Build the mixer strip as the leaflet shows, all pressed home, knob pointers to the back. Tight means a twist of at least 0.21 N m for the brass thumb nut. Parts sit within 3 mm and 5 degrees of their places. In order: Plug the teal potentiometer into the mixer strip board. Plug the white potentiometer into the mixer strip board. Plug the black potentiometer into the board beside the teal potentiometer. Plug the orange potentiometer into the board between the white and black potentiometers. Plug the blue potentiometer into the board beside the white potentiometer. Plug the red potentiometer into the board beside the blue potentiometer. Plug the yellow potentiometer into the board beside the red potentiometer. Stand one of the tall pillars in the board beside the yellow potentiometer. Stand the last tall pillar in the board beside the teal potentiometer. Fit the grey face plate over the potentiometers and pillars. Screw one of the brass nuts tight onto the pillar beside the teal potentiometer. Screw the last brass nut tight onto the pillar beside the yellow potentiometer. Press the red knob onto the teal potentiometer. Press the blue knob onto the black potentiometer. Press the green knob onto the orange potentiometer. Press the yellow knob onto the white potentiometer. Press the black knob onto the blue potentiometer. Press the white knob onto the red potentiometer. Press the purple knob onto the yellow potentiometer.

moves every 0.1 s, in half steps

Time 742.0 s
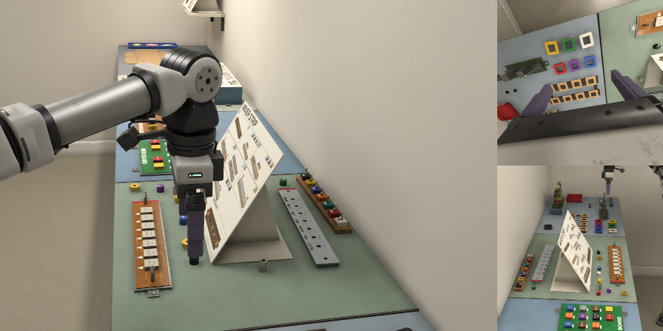C523 R486597419500600500478500597110e417557362

hold
R500494500
R500480500e500482500
R500466500e500464500
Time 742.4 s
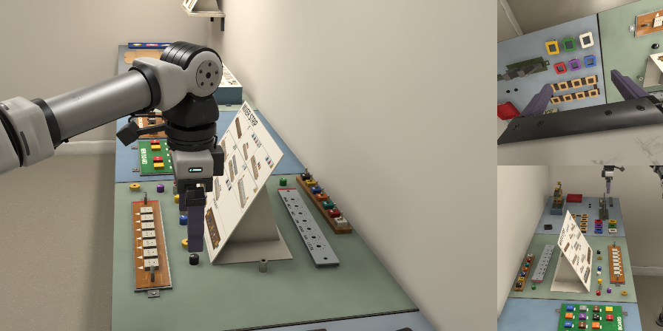C523 R486594419500600500478500597110e417556362

R500460500e500458500
R500468500e500466500
R500484500e500480500
Re501498499
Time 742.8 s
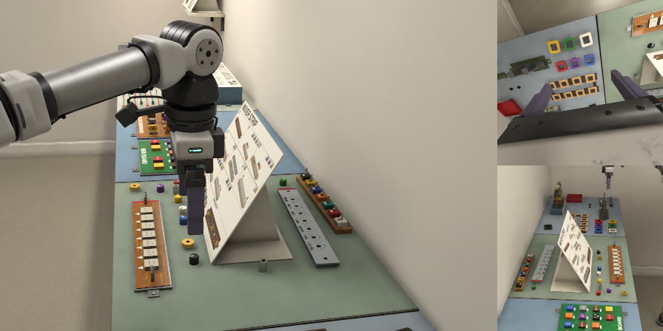C523 R486589419500600500478500597110e417548362

hold
hold
hold
R489514517500498500500
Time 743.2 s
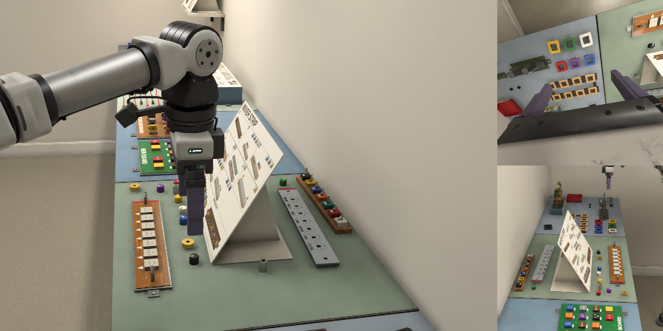C523 R485589419501600500478500597110e417549362

R478534537500496500500
R466554557500488500500
R457566572500478500500
R451572581500470500500e530522507
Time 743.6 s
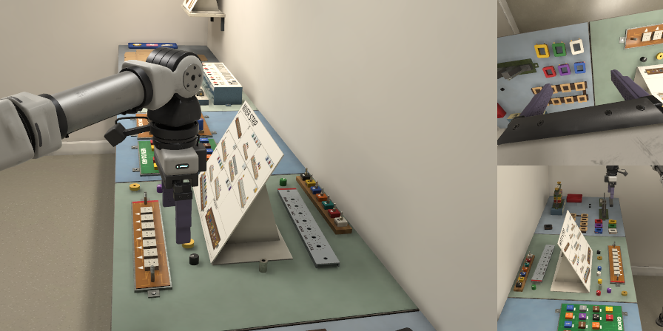C523 R478601433501600500466500594110e420553362

R450574582501466501500e537522511
R450576582501464501500
R451576581501464501500
R451574581500464500500
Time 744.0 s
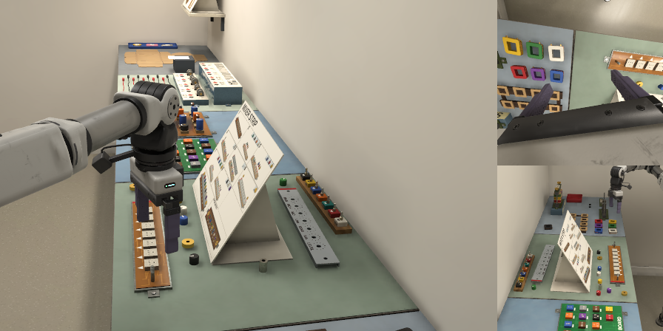C523 R467618450500600500443500582110e429558366

R450574582500464500500
R450574579500466500500
R452570577501468501500
R458562568501476501500
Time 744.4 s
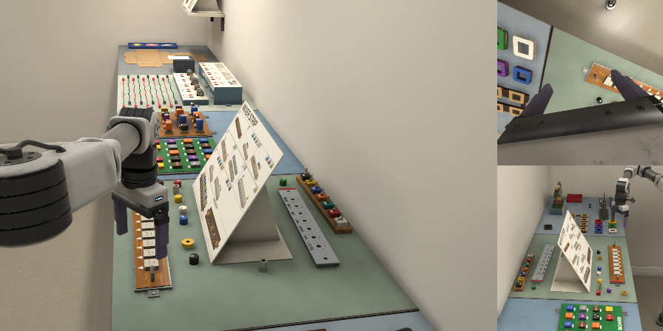C523 R456634467500600499424500565110e445565376

R465552558500486500500
R475538543501492499500
R485524527
R490512513
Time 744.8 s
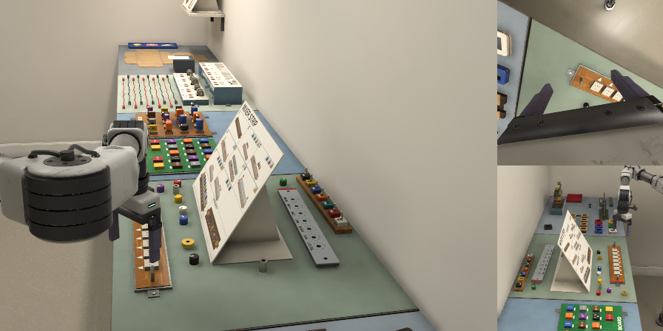C523 R452641476500600500421501561110e454569386

hold
R500500500
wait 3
B501501498
B504505494
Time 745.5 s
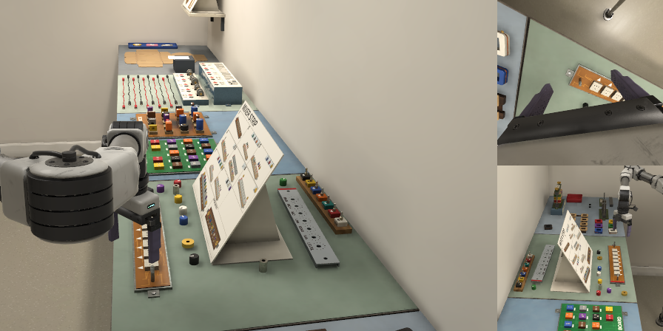C523 R452641476500600500421500561110e454569386

B508511487
B512518480
B516523473
B520527468
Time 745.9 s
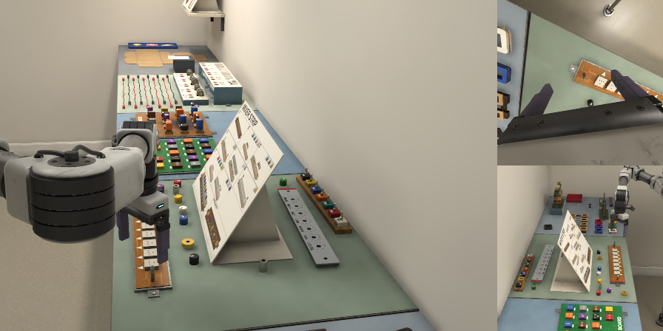C523 R457641476500600500425500566110e455569386

B523531463
B526535458
B528538454
B530539452
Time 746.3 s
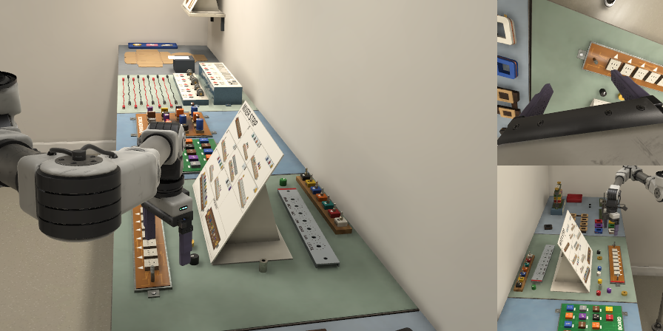C523 R470641476500600500433500575110e457569387

B531540452
B531540451
B530540452
B529538453
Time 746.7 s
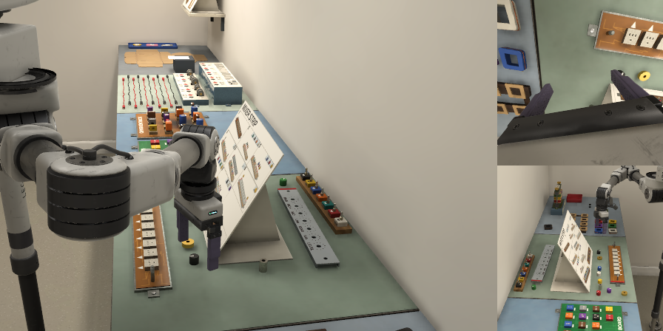C523 R485641474500600500445500584110e459569388

B527536456
B525533460
B522529465
B518525470
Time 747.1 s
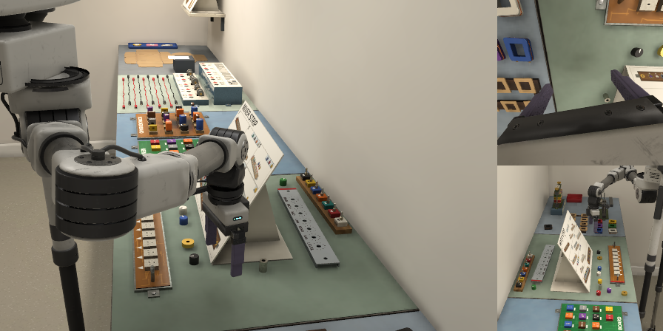C523 R498642470500600500456500590110e461569388

B514520476
B511515482
B507509489
hold
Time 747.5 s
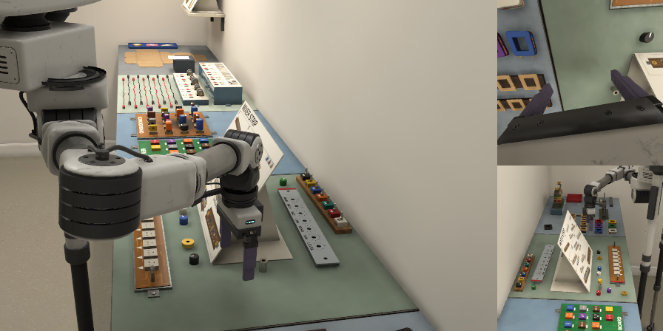C523 R503642468500600500461500592110e462569388

hold
R498500501 B500500500
R499504512
R504506524500500500460
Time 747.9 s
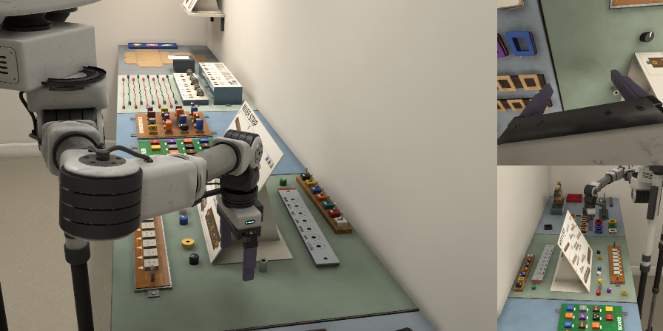C523 R503642469500600500461500592110e463569388

R535504530500500500460
R573504530501502498460
R602504530
R617502528501504498460
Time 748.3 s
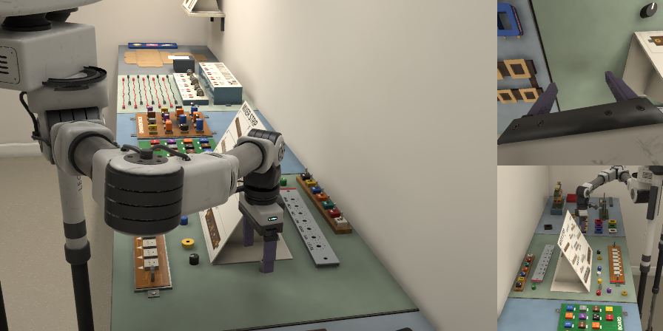C523 R517643476501600500462500592083e476571395

R621500527501504496460
R621500527502504494470
R616500538502506494500
R608500553502506494500
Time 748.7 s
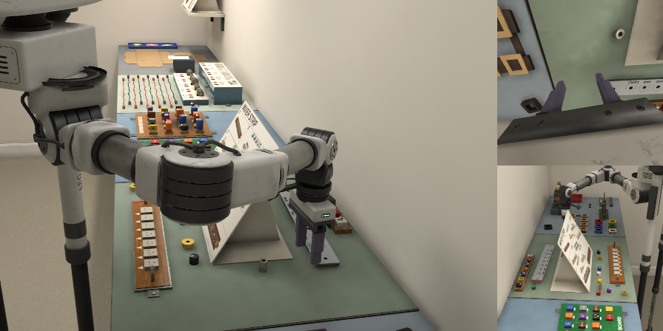C523 R542643482503600501465500594050e491572407

R591500577502504494500
R569498596502504494500
R542498611502506492500
R521498618502506492500
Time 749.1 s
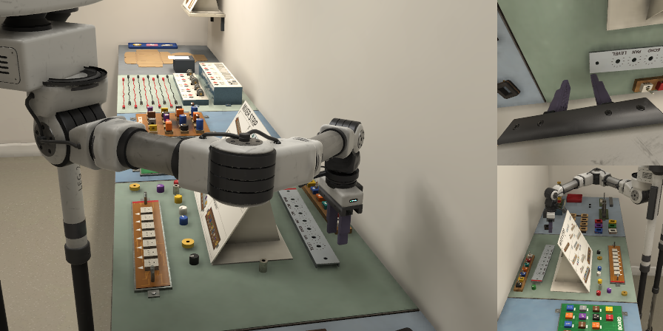C523 R557643502506600502469500595040e505574425

R508500621502506494500
R501500623502504494500e540508594
R499500622502504494500e534512594
R502498621502506494500
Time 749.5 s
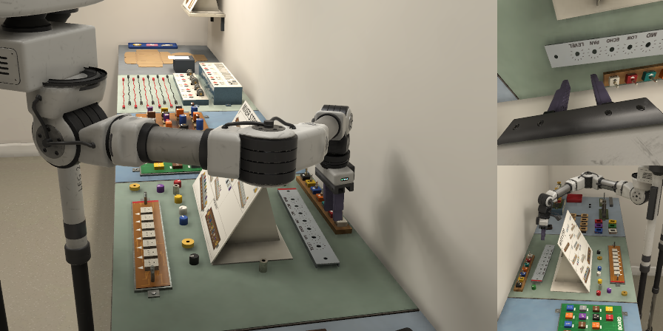C523 R558643529510599503472500596040e513576445

R502498621501506496500
R502500621501504496500
R500500620501504496500
R500500614501504496500
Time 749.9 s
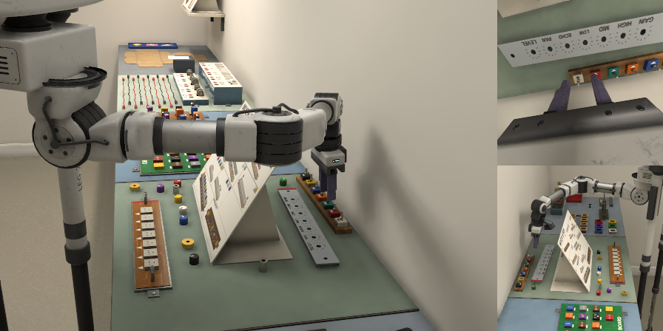C523 R558642555512599502476500597040e517576469

R499502599
R500506581
R501510556502500499500
R501514534
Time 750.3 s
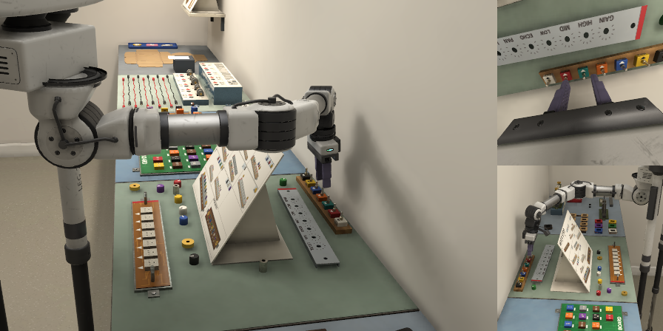C523 R558644573513599503477500597040e516578487

R503510513501500498500
hold
hold
hold
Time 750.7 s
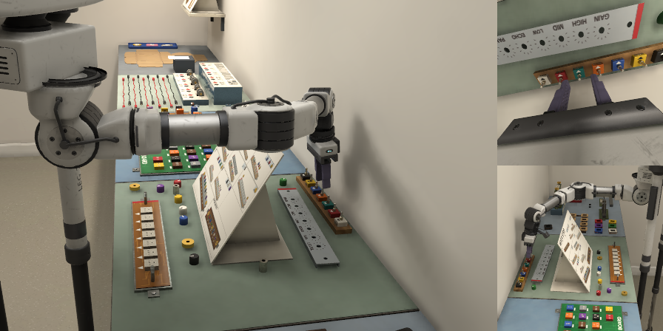C523 R558645575514599503477500597040e515579489

R500500500e499488502
Re498462508
R498500499e495442511
R498500499e492442514
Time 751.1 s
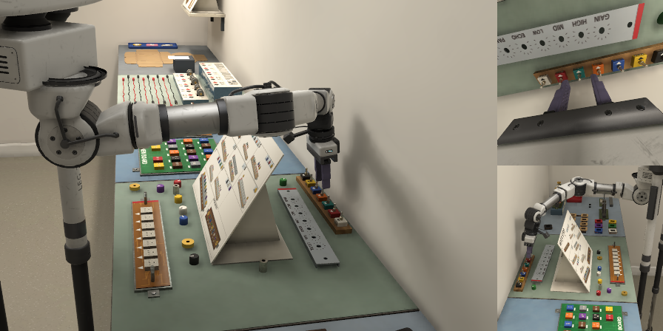C523 R558645575514599503477500597040e515572490

R501500498e489442518
R501502498e486446521
R501500498e483446524
R501500498499500502500e482454528
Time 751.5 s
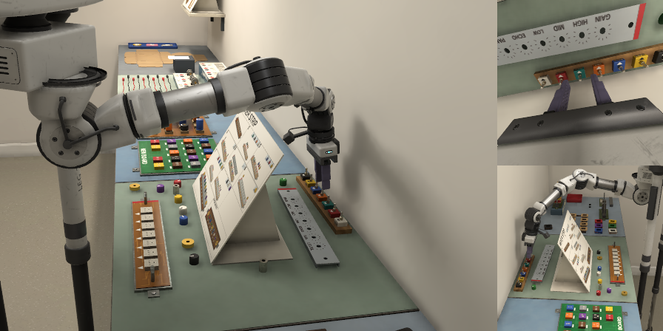C523 R558645575514599503477500597040e512560495

Re479456530
Re477460529
R501500498e481468524
Re487482515
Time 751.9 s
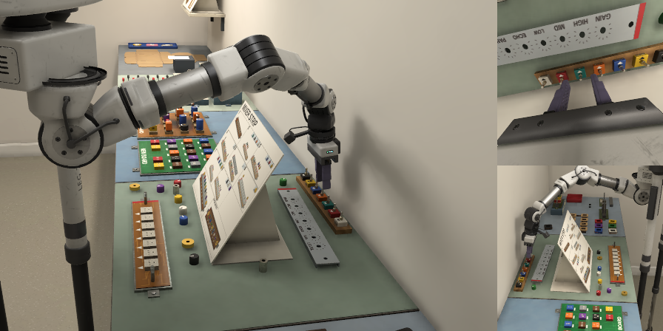C523 R558645575514599503477500597040e507552501

hold
hold
hold
R510506501498502508500e510530503
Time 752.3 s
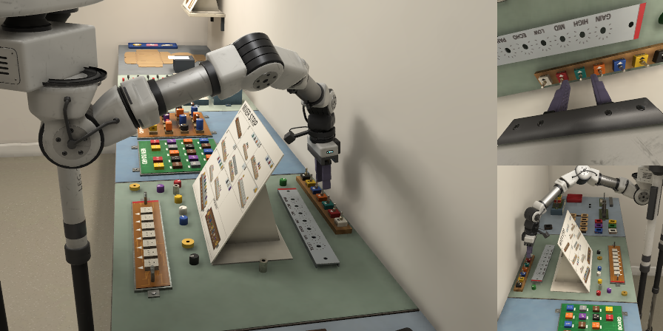C523 R558645575513599503477500597040e507551501

R523516500496502513500e517562507
R525532499e519568507
R521544500499500504500e512562501
R513558499e510562501
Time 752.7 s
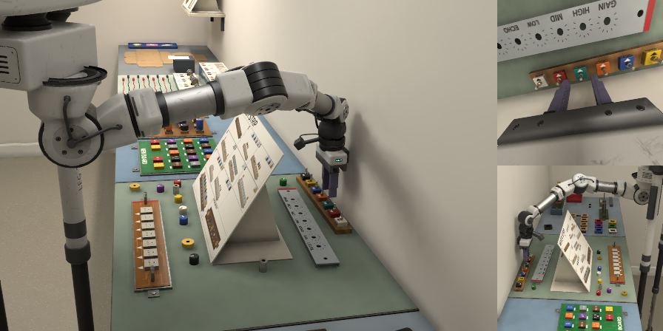C523 R563652574507600501478500598040e510564503

R504568499e508558502
R500552500e504538501
R499526502
R499508502
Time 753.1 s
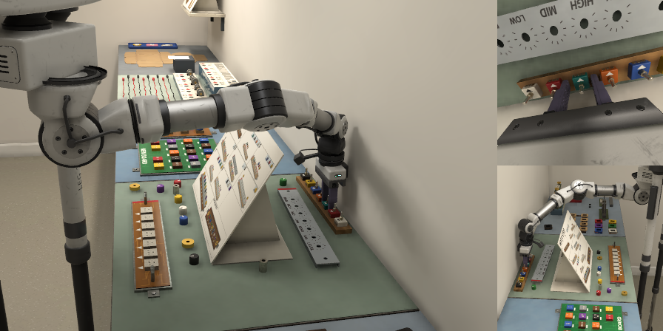C523 R563662574507600501478500598040e511573503

hold
hold
R500500500500500500460
hold
hold
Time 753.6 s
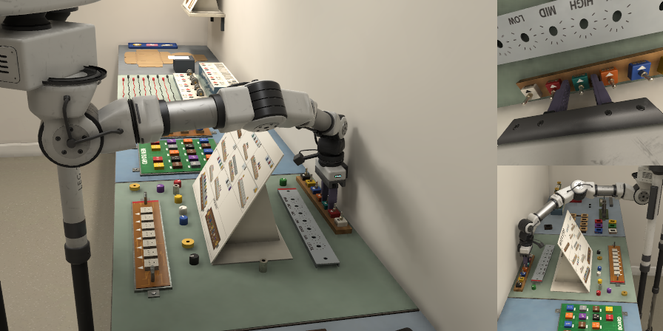C523 R563662574507600501478500598037e511573503

hold
hold
hold
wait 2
R500474500
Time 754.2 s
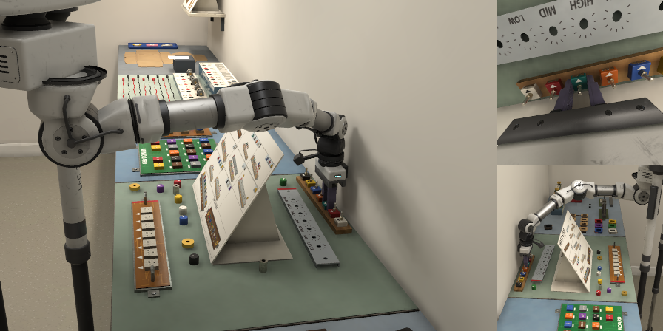C523 R563662574507600501478500598026e511573503

R498442499
R492408498
R485388496
R481378495
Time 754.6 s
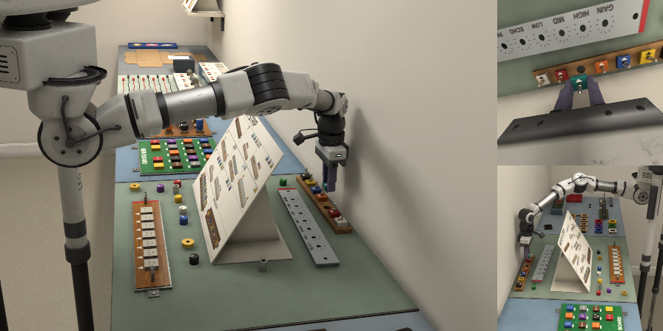C523 R562644574507600502478500598026e511561499

R478376496e491436473
R478376496e491448473
R478376496e492456477
R478374496e494466478
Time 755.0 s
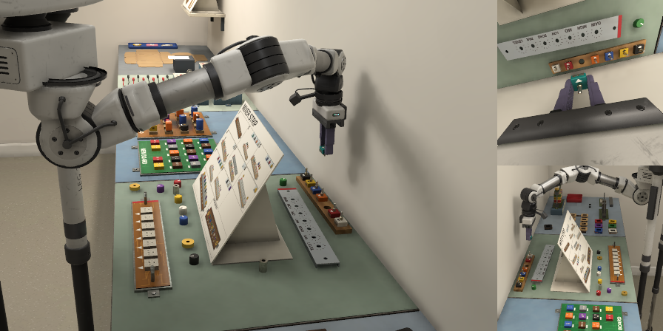C523 R557617573507600502478500598026e509549493

R472378496e498482477
R452392493e500486469
R427412488e503488459
R400444485e505490454
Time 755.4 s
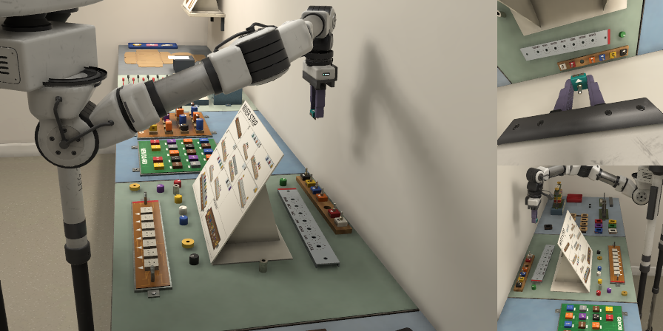C523 R546594571507600502478500598026e509545486

R384474485498500499500e505496452
R376492484e503496459
R371500485e505504468
R372502483e506512477
